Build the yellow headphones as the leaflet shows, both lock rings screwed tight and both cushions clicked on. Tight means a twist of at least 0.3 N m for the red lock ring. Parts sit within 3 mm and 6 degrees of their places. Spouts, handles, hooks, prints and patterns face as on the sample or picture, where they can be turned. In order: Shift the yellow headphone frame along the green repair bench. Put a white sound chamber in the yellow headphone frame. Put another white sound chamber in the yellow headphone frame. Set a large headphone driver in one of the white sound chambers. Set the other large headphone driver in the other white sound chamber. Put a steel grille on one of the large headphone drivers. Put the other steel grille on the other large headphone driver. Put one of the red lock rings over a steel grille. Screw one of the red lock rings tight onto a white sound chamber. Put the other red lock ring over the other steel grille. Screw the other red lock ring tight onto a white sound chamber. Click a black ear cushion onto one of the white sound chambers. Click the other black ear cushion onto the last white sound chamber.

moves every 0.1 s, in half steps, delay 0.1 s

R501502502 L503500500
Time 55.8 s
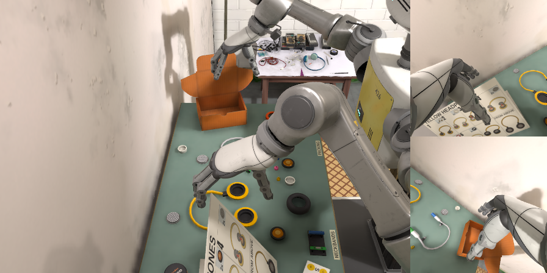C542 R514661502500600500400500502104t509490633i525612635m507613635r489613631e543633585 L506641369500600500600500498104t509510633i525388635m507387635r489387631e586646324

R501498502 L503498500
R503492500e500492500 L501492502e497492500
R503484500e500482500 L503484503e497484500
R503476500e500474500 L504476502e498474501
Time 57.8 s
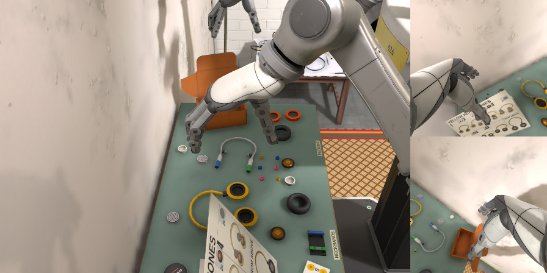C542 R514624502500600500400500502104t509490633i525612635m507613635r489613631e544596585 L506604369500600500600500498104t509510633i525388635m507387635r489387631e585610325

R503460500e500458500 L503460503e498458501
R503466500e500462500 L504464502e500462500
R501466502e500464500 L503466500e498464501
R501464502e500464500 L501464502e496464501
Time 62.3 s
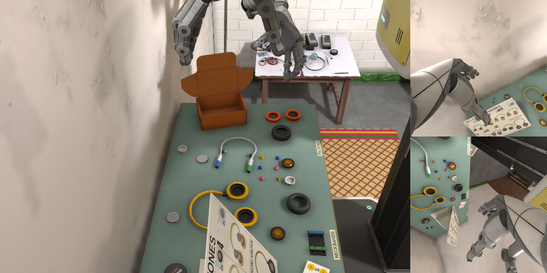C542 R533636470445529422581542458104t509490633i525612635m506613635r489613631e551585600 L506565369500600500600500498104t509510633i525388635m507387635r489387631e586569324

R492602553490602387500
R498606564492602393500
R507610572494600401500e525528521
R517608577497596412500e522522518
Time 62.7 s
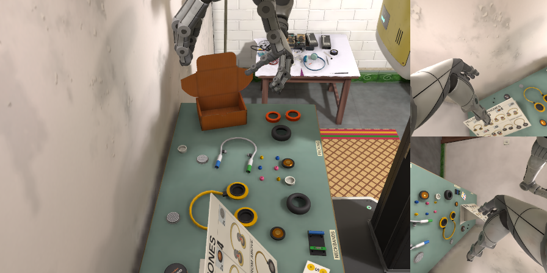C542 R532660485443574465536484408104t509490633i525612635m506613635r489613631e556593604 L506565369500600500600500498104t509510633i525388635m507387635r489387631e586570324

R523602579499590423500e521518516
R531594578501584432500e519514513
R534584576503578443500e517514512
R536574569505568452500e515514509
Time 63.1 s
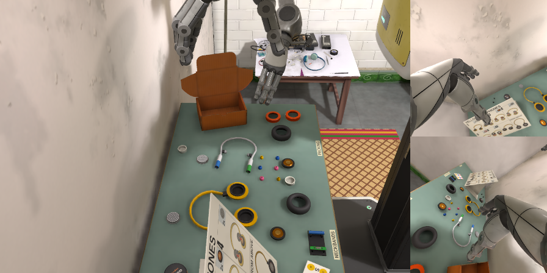C542 R539681502475596491465482408104t509490633i525612635m506613635r489613631e561597607 L506565369500600500600500498104t509510633i525388635m507387635r489387631e586570324

R535562562505558462500e511508507
R532550554507548471500e508504506
R526536541506536479500e505504503
R520524528504524486500e505504503
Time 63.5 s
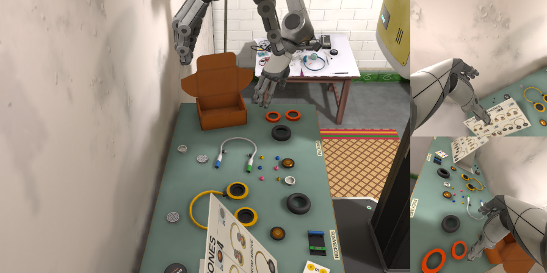C542 R547693514497600499432497427104t509490633i525612635m506613635r489613631e564599609 L506565369500600500600500498104t509510633i525388635m507387635r489387631e586570324

R511512514502512493500
hold
R501502502
hold
hold
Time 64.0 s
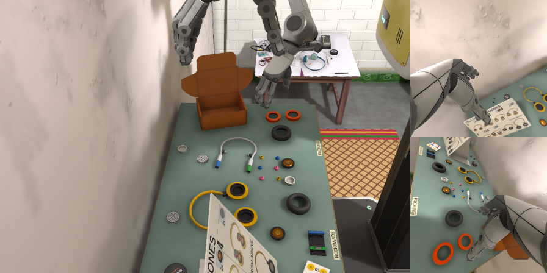C542 R548694516500600500428500431104t509490633i525612635m506613635r489613631e564600609 L506565369500600500600500498104t509510633i525388635m507387635r489387631e586570324

hold
hold
R503502500
hold
R503502500
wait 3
Lr500504501
Lr499525499
Li501500500r499561478
Lr500562450
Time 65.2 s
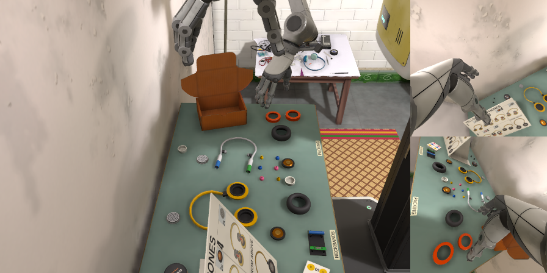C542 R548694516500600500428500431104t509490633i525612635m506613635r489613631e564600609 L506565369500600500600500498104t509510633i525388635m507387635r488406631e586570324

Lr502535445
Lr502508465
Lr501499489
Lr500500496
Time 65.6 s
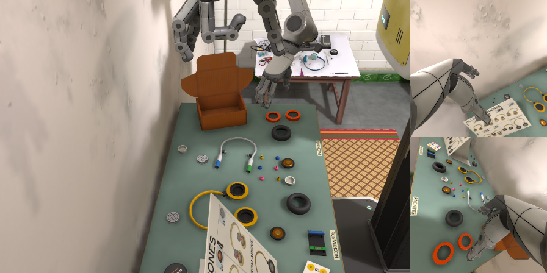C542 R548694516500600500428500431104t509490633i525612635m506613635r489613631e564600609 L506565369500600500600500498104t509510633i526388635m507387635r489456573e586570324

hold
Ri498500500m499490500r500496501
Ri495500500m498463491r499475499
Ri493500500m499442467r499439478
Ri494500499m501451451r500438450
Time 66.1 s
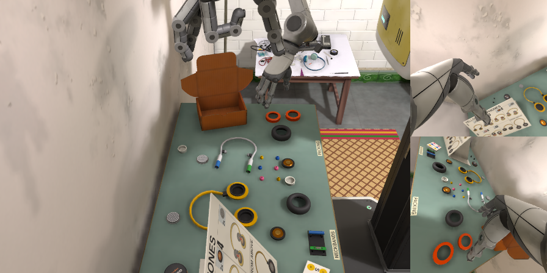C542 R548694516500600500428500431092t509490633i521612635m505584630r488594631e564600609 L506565369500600500600500498104t509510633i526388635m507387635r489456571e586570324

Rr502465445
Rm501494483r502492465
Rr501501489
Rm500499494r500500496
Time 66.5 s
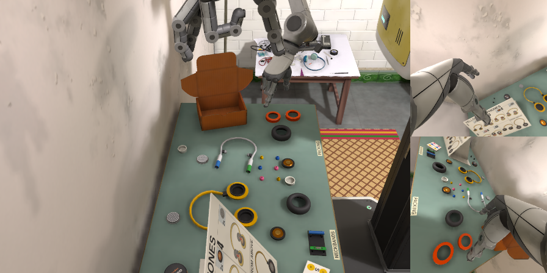C542 R548694516500600500428500431071t509490633i517608636m506547586r489544573e564600609 L506565369500600500600500498104t509510633i526388635m507387635r489456571e586570324

R499502498500504500500t501504501i500501500 L503506503500502500500t501496501i500503501m500502500
R484504490500514500500t501508501i499497500 L503520510500508500500t501492501i500507501m500506500
R464506478500526500500t502510501i500494500e469520471 L505542519500518500500t502490500i500509500m500509500
R440508464499542498500t502510500i500491500e454532453 L504568530500528500500t502490500i500510499m500510500
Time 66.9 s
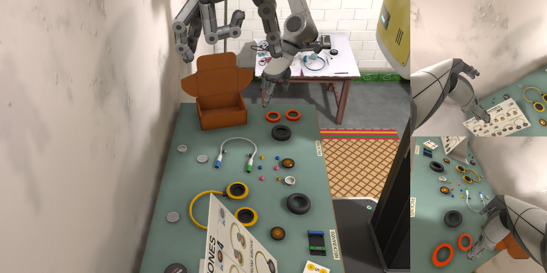C542 R546695514500600500423500436063t510496634i516605636m506547580r489544571e561602606 L507568371500600500600500493095t510504634i526394636m506392635r489456571e587572323

R422510452497556500500t502509500i500491499e444544438 L505586537500536500500t501492500i500509499m500510500
R413512447498562501500t502509497i500490496e441552424 L504596543500540500500t501496500i500504500m500505500
R410512447498564501500t502509493i500490492e443550418 L505600547501542502500t500499500i500502500m501500500
R408512448498566501500t503510490i500491490e448550411 L507600549503542500500t500490500i500506500m500504500r500500499
